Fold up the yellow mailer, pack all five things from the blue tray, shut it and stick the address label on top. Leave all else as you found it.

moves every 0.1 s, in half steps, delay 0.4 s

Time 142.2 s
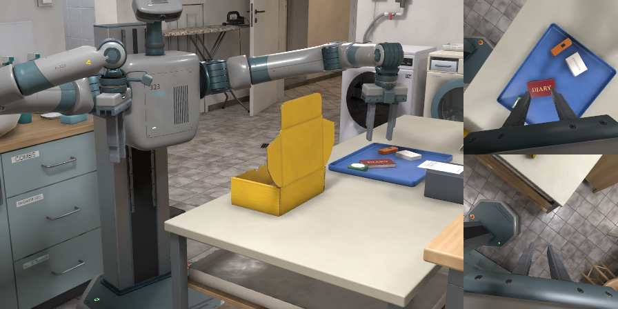C516 R429608624500600500484500401034e348564615 L618618713498599512599501513054e594561786

L498498500
L498498498
hold
hold
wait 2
L498536502498500500540
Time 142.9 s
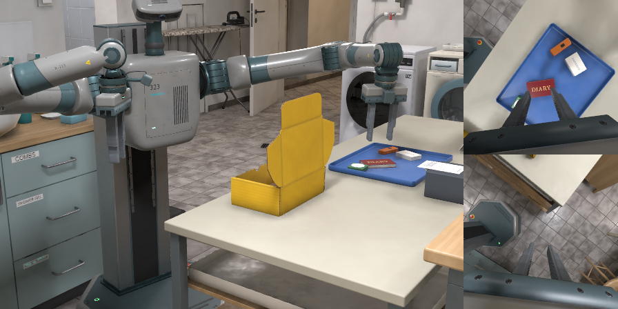C516 R429608624500600500484500401034e348564615 L618618712499599512599500513054e594561786

L498570502498500500540
L498596502498500502540
L500596502500500500534
L500578502500500500500
L498558502
L498532502
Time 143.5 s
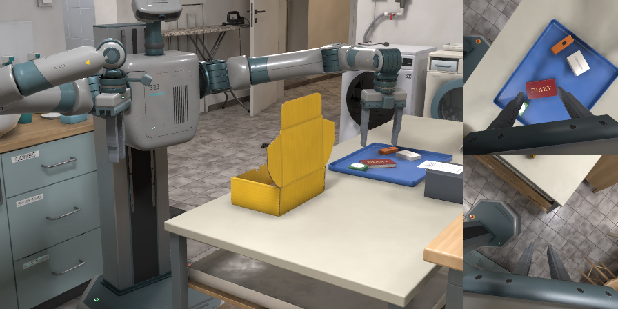C516 R429608624500600500484500401034e348564615 L618624712499599511599500513094e594563786

L498516502
hold
hold
hold
hold
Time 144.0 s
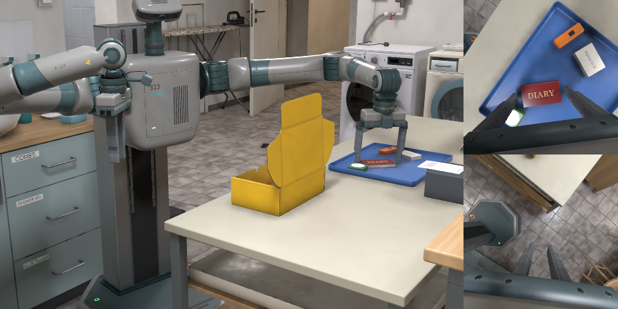C516 R429608624500600500484500401034e348564615 L618638712498599511599500513123e595570786

L498498502500500500460
L498498502500500500460
L498498502500500500469
hold
hold
hold
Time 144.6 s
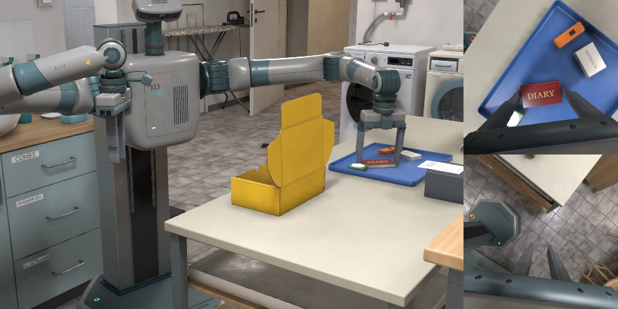C516 R429608624500600500484500401034e348564615 L618638712499599511599500513100e595571787

L500478500
L500444500
L496410498500502500500e496460490
L486392498500506500500e494450490
L462396494500522500500
L430412485500546500500
L400430479500568500500
L380442473500582500500
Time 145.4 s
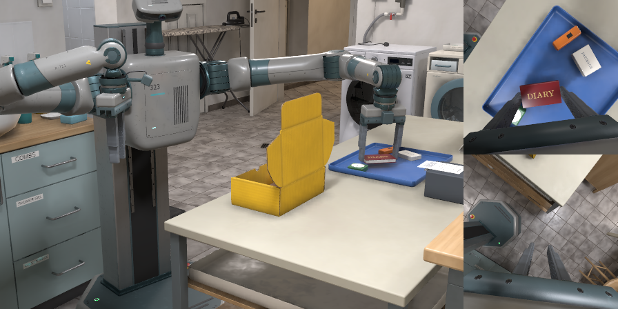C516 R429608624500600500484500401034e348564615 L618632712498599511599500513099e595568786

L372456469502586502500
L370470461502588502500e494478460
L371484453502588502500e495484448
L371494447500588502500e493484440
L371498445500586502500
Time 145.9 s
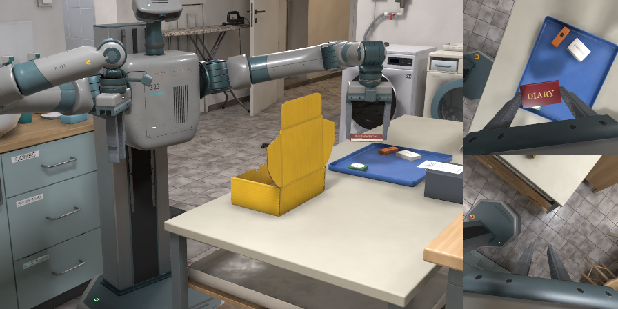C516 R429608624500600500484500401034e348564615 L605615709503599511598499482099e594560786

L371498445500586502500
L371498445500586502500
L375498441500588502500
L385500429500584502500
L397502409500580502500e469494390
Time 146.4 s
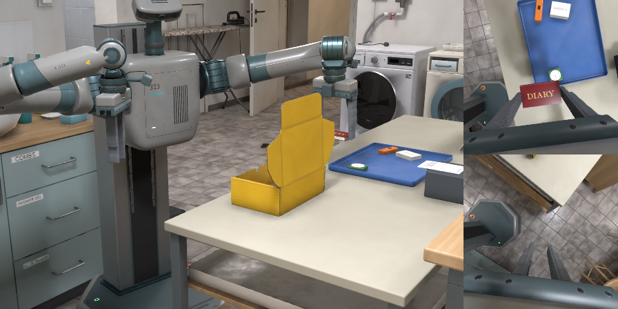C516 R429608624500600500484500401034e348564615 L580612700509599508570500429099e593556776

L415502387500572502500
L433502369500566502500
L446504357498562500500
L454504351498560500500
L456504350496560500500
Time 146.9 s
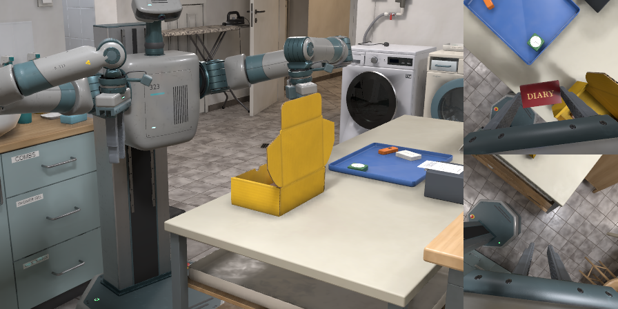C516 R429608624500600500484500401034e348564615 L556612686511599503519500402099e589555759

L458502348496560500500
L458504348496560500500
L458504348496560498500
L465502374496550498500
L479500420
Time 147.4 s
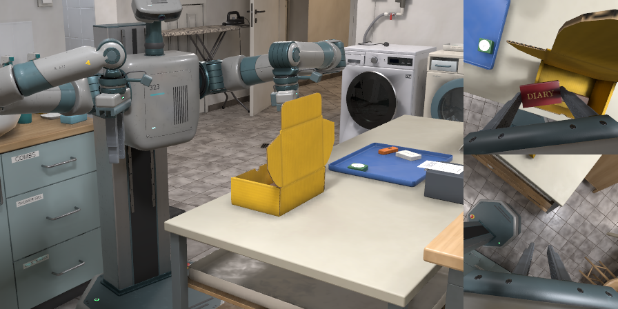C516 R429608624500600500484500401034e348564615 L544613659510599499475501403099e578556733

L492498464
hold
hold
L502498502500500500500
hold
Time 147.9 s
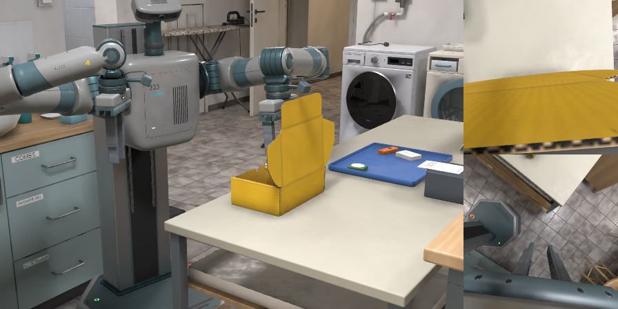C516 R428608623500600500484500401034e348564615 L536614631509599495441501419099e563558713

hold
L500524502
L502552502
L502576502
L502584502
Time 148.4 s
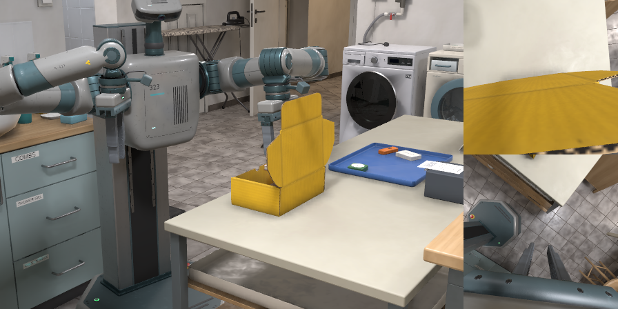C516 R429608624500600500484500401034e348564615 L536614630509599493440500420099e562558712

L500584504
L500582504
L500572504
L500556502
L500534502
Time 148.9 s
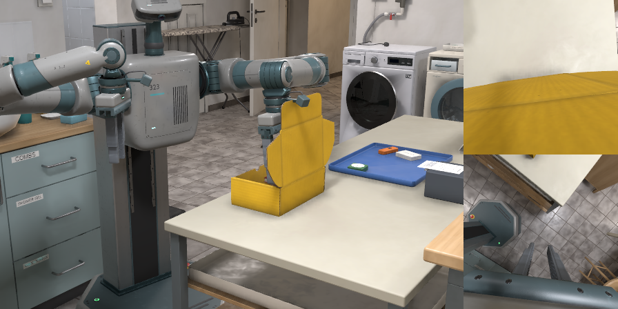C516 R429608624500600500484500401034e348564615 L536624629509599494440500420099e563564712

L500516502
hold
hold
hold
hold
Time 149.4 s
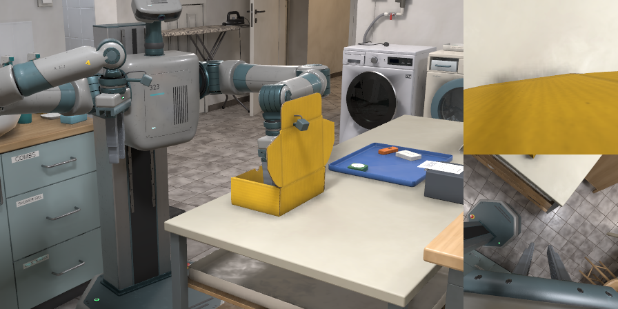C516 R429608624500600500484500401034e348564615 L536638630509599494440500420099e564572712

hold
hold
L500496504
hold
hold
hold
L502498504500500500510
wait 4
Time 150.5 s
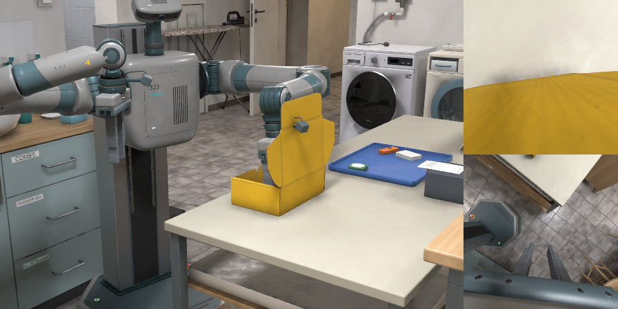C516 R429608624500600500484500401034e348564615 L536638630509599494440500420099e564572712

hold
L498492502
L498458502
L498418502
L500384502498498500500
L502374510498496500500
L512390542500486500500e512432528
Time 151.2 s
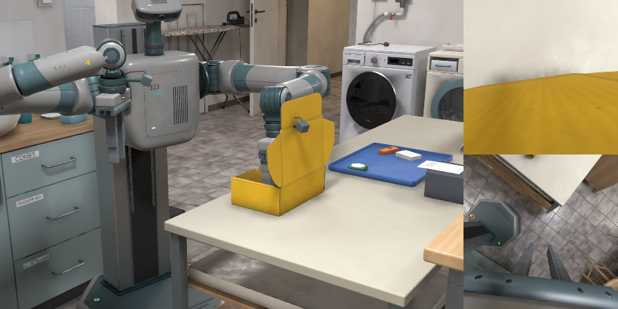C516 R429608624500600500484500401034e348564615 L536638630509599494440500420109e565572712

L523416580500474502500
L533446618500460502500
L540470642500452502500
L542486656502448502500
L544494660502446504500
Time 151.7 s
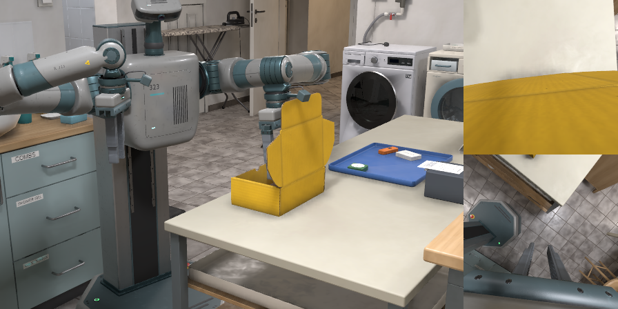C516 R428608624500600500484500401034e348564615 L537617632510599493443500418109e564561714

L548496661504446504500
L554496659504444504500
L570498647502438504500e555500633
L589498633502428504500
L609500615502420504500
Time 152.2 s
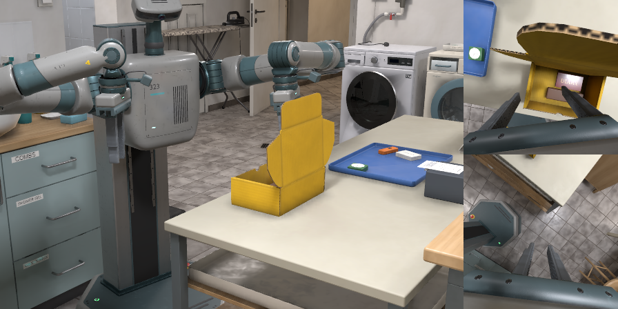C516 R429608624500600500484500401034e348564615 L545612660510599496473499404109e578556734

L625500601502414504500
L635500589500412504500
L639500585500412504500
L639500585498412504500e513514600
L639498583498414502500e507508592
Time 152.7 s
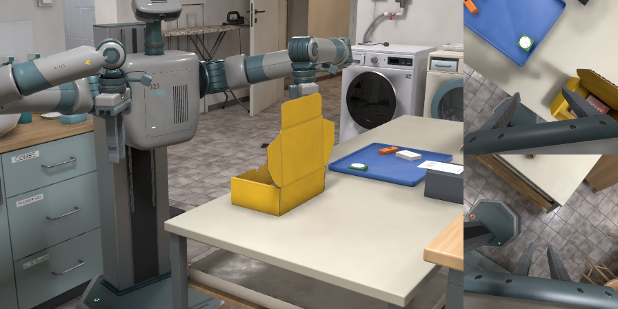C516 R429608624500600500484500401034e348564615 L561612686508600501519499402109e589556760

L639498583498414500500
L639498581498414500500
L639498581498414500500
L639500581498414500500
L639506579498412500500
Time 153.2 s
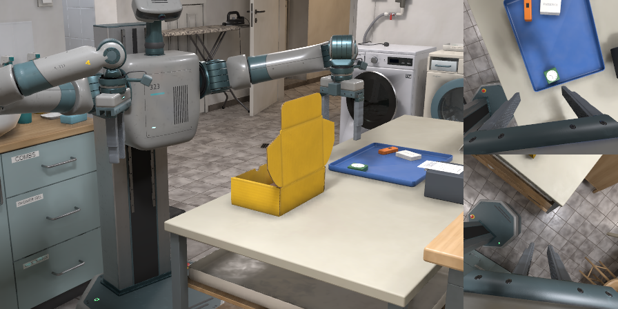C516 R429608624500600500484500401034e348564615 L589612702503600503571500430109e594559782

L639512577496412500500
L641518574496412498500e500510524
L641524572496414498500e500508514
L643526572498414496500
L635526567498418496500
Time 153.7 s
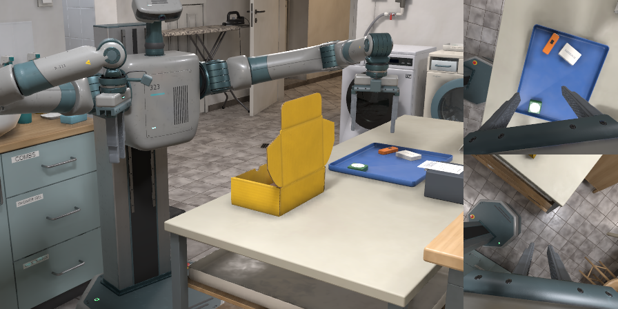C516 R429608624500600500484500401034e348564615 L616612718500600503598501483109e594562795

L597518549498440496500
L556510529500466496500
L520502510500486496500
hold
hold
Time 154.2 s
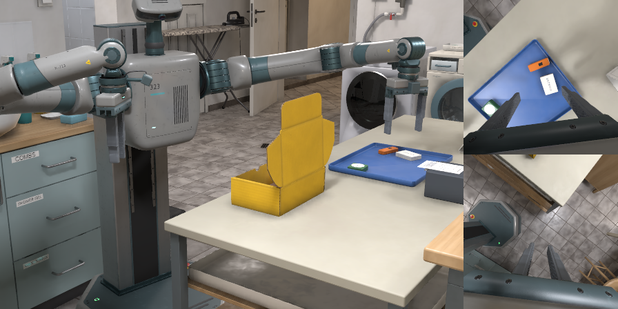C516 R429608624500600500484500401034e348564615 L644617732498600500591501541109e594564798

hold
L498534498500502498461
L498570496
L498596496
L498598498
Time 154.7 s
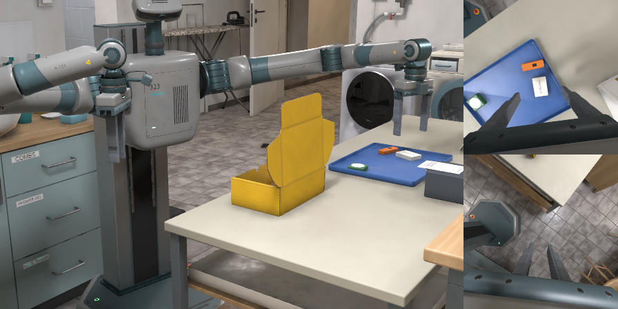C516 R429608624500600500484500401034e348564615 L649618734500600500587500550109e594565798

L498578498
L498558500
L498532500
hold
hold
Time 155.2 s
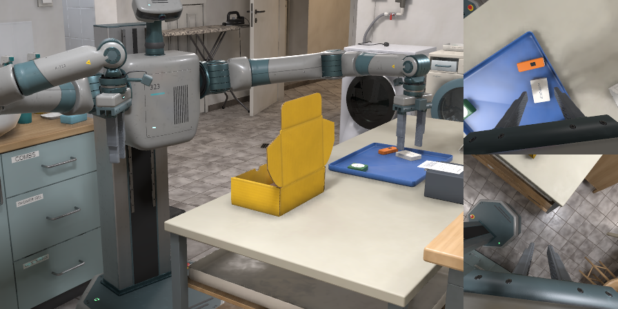C516 R429608624500600500484500401034e348564615 L649632733500600501587499549070e595570799

hold
hold
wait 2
L496498500
hold
hold
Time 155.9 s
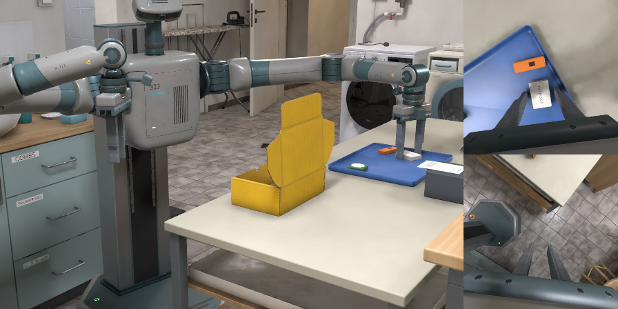C516 R429608624500600500484500401034e348564615 L649638733500600500587499549070e595573799

hold
hold
L498498500500500500460
L498498500500500500460
L498498500500500500460
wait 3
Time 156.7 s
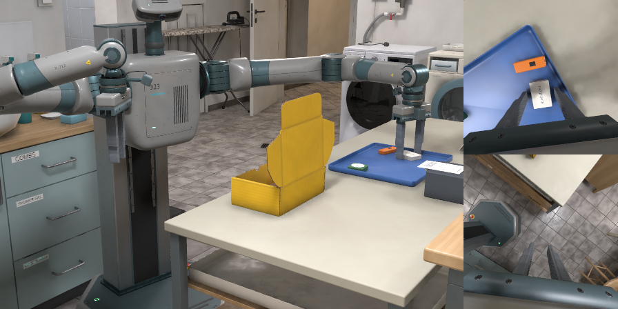C516 R429608624500600500484500401034e348564615 L649638733500600500587499549069e595573799

L498478502
L498442502498498500500
L492408498498500500500
L478388492500502500500e496450490
L448394477500512500500
L412414459502522500500
L383434443500530502500
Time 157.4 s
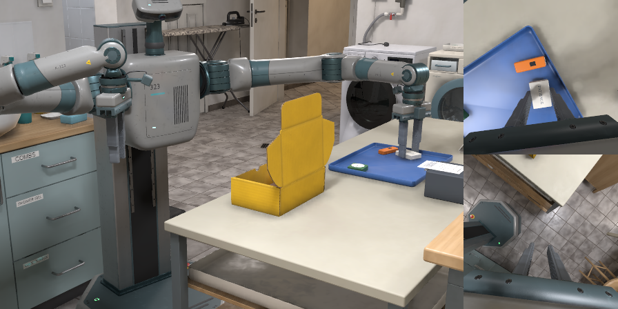C516 R429608624500600500484500401034e348564615 L649636733500600500587500549047e595572799

L365450435500534502500
L357460432500536502500
L353470432500536502500
L351480432500536502500
L351488432500536502500e500482460
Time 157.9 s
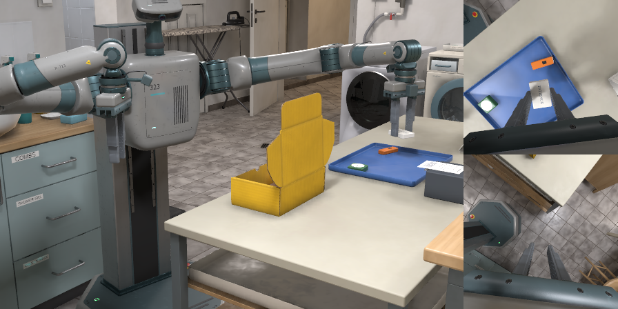C516 R429608624500600500484500401034e348564615 L638618728501600500591499541047e594564800

L351494430500536504500
L351496430500536502500
L349500432500536502500
L349500432500536502500
L349500432500536502500
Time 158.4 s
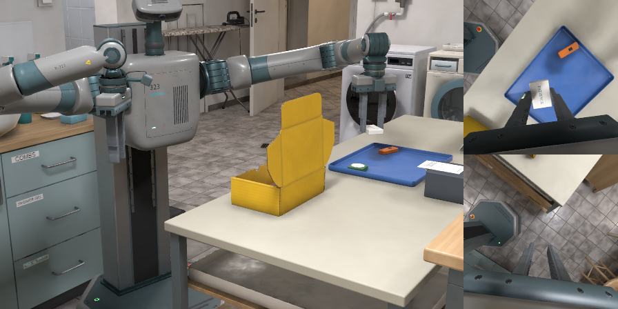C516 R429608624500600500484500401034e348564615 L610612714501600500598499518047e594562796

L351500430500536504500e491482404
L351500430500538502500
L351500430500536502500
L355500424500536502500
L365500415500534502500
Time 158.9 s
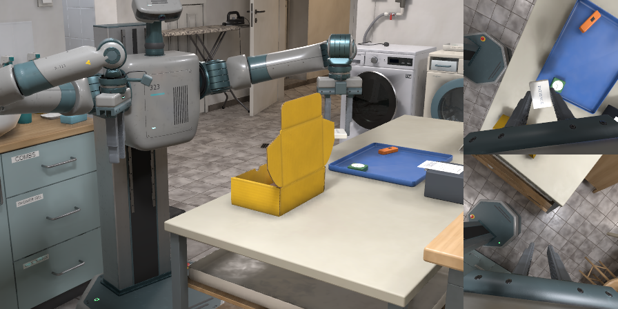C516 R429608624500600500484500401034e348564615 L580612701501600500600499494047e593559783

L379500397498532502500
L397502379498528502500e448490357
L413504367498524502500
L423504361498522500500
L430504357498522500500
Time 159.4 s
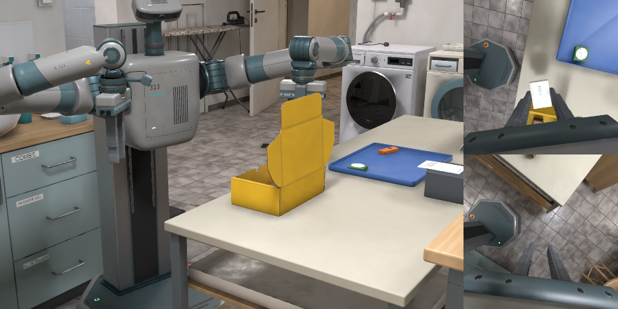C516 R429608624500600500484500401034e348564615 L552612686501600501595500469047e589555761

L432504355498522500500
L432504355498522500500
L434504355496522500500
L445504379496518498500
L465502424
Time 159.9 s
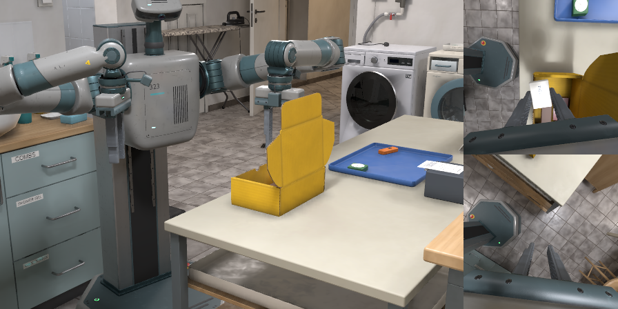C516 R429608624500600500484500401034e348564615 L533613660500600501588501453047e577553732

hold
hold
hold
hold
hold
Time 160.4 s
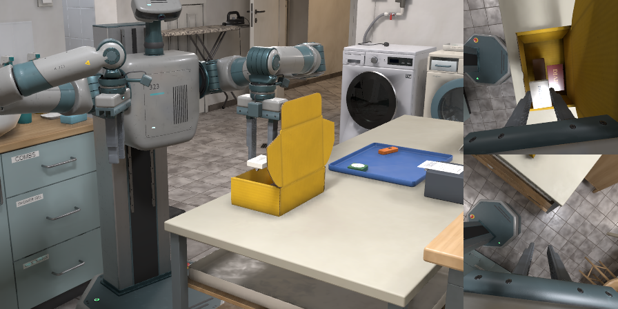C516 R428608624500600500484500401034e348564615 L521614634500600501581501441047e558555710

hold
hold
L502498504
hold
L502498502
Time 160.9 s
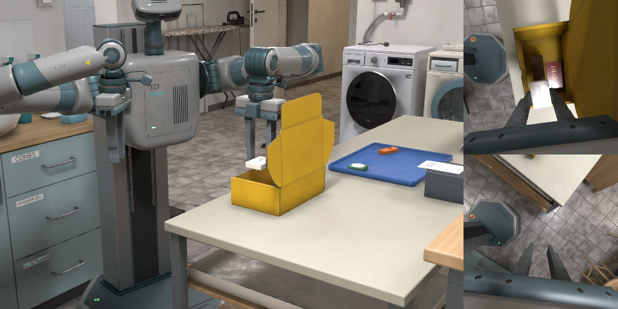C516 R429608624500600500484500401034e348564615 L520614632500600500581500441047e558555709

hold
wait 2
L500528504500502500500
L500558506
L500586508500502502500
L498592506500502502500
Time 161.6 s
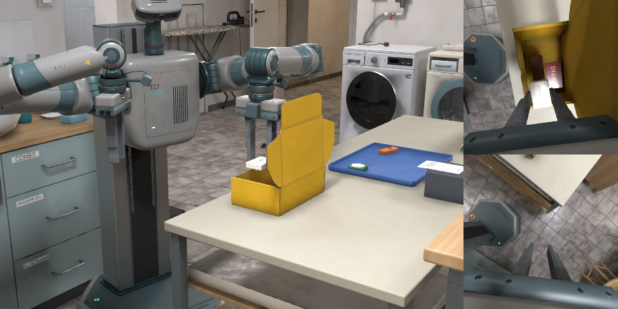C516 R429608624500600500484500401034e348564615 L521614632500600500581500441047e558555709

L498580506
L498560504
L500534504
L500516504
hold
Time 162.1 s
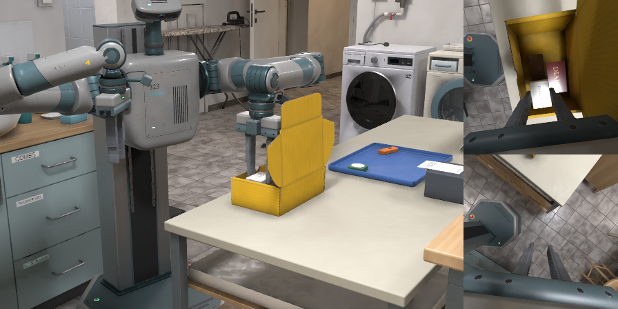C516 R429608624500600500484500401034e348564615 L521627633500600500580501440047e559562709

hold
hold
L500498502500500500510
hold
hold
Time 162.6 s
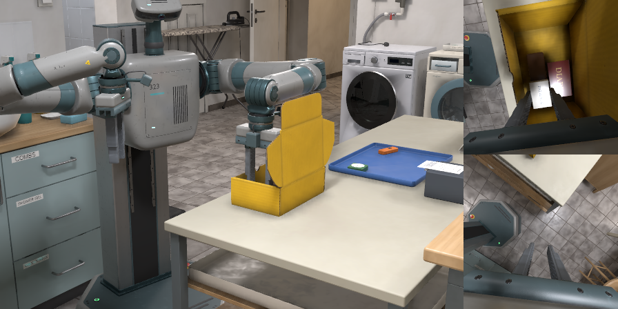C516 R429608624500600500484500401034e348564615 L521633633499600500580501440047e560566709

hold
L500492502
L500458502
L502420504
L506390514498502498500
L514386532
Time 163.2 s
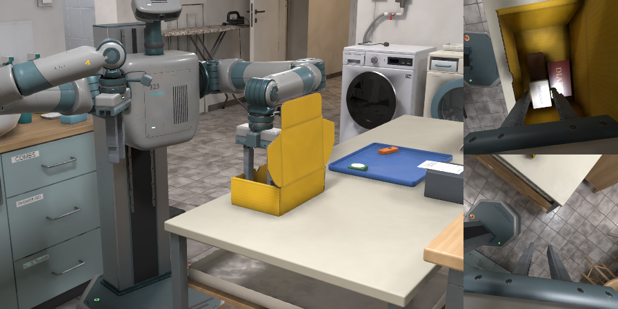C516 R429608624500600500484500401034e348564615 L521633633499600500580501440057e560566709

L529412570500504498500
L547446605500504500500e567466583
L561476633502506500500
L566488645502506500500
L566494649502506500500
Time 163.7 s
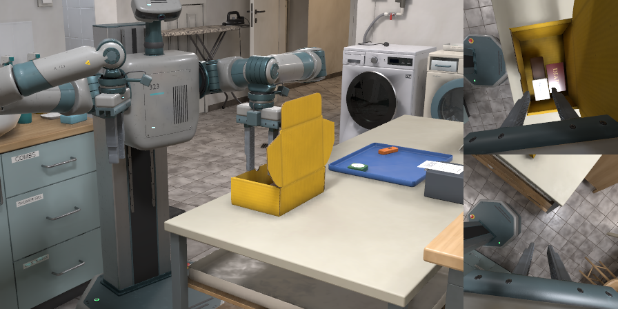C516 R428608624500600500484500401034e348564615 L522617635500600500579499439057e560559710

L564496649502506500500
L568496649502506500500
L574496647504506500500
L587496639504508500500e555510639
L597498629504508500500
